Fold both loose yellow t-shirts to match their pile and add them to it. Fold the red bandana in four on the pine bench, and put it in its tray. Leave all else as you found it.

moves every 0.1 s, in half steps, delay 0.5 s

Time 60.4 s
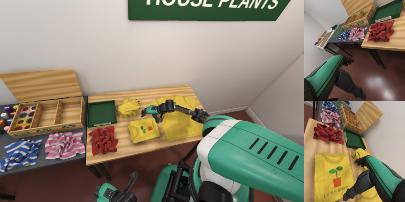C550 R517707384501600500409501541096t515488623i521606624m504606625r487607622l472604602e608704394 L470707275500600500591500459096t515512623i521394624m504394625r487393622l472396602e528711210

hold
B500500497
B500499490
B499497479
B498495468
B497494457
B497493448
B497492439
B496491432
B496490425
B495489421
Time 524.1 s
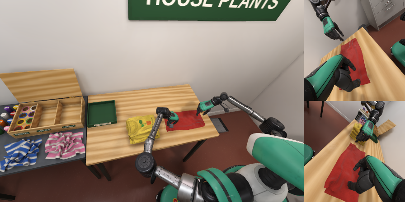C550 R619717405500600500401500484024t515520624i515574625m506543574r490540566l479539560e705672358 L560722383499600500407499464017t515476624i515431626m506456574r490460566l479461560e510675298

B530504500
B534505499
B535506499
B533506499
B529505500
B523504500
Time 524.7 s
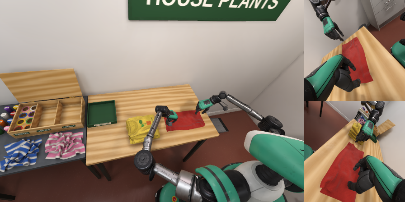C550 R617717410500600500401500485024t515520624i515574625m506543574r490540566l479539560e703672363 L558722388499600500407499464017t515476624i515431626m506456574r490460566l479461560e508675303

B516502500
hold
hold
hold
hold
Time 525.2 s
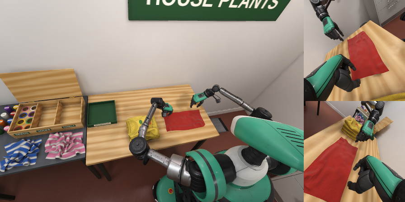C550 R610717426500600500401500485024t515520624i515574625m506543574r490540566l479539560e696672378 L551722404500600500407499464017t515476624i515431626m506456574r490460566l479461560e501675319

hold
hold
hold
hold
hold
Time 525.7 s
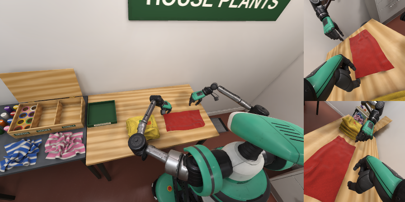C550 R609717429500600500401500485024t515520624i515574625m506543574r490540566l479539560e695672382 L550722407499600500407499465017t515476624i515431626m506456574r490460566l479461560e500675323

R478500494t500503500i500497500 L507500480
R455500490t500507499i501492499m500500498r500500498l500500498 L513500462500502500500t501499501
R443500486500498500500t500502500i500498500m500501500r499500500l500500499 L516502453t500497500i500505499r500500499l500500499
R443500486t500506499i500494499m500500499r500500499l500500499 L516500455t500499500i499501500r499500500l501500500
R445502486t500499500i499500500m500500501r500500501l500500501 L517502457
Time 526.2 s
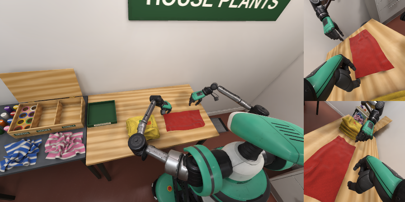C550 R608717430500600500401500485024t515520624i515574625m506543574r490540566l479539560e695672382 L550722407500600500407499465017t515476624i515431626m506456574r490460566l479461560e500675323

R447502487t500504499i500495499m500500499r500500499l501500500 L516502459500502500500i500499500
R449504486t500499500i500500501m500500501r500500501l500500501 L513502462
R449504486500498500500t500504500i501495500m500500499r500500499l500500499 L512502465499502498500i500501500r501500500
R449504486t500498501i500501500m500500502r500500501l500500501e464496508 L511502470499502498500t500499500
R452504487t500504500i500495499m500501500r500500499l500500499 L513504473
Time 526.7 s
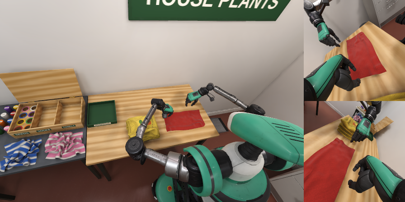C550 R599717427500600500401500484018t515524624i515570625m506544573r490540565l479539559e688673384 L552722399499600500406499465014t515474624i515433625m506457574r490460566l479461559e497675317

R452504487t499499501i499501501m500500501r500500501l500500501 L511504478500502500500
R452506487t500502500i500497500 L510504481
R454506486501498502500t500499500i500502500m500500501 L509504486500502500500
R455508486t500499500 L507504486
R455510486 L508504488500502500500
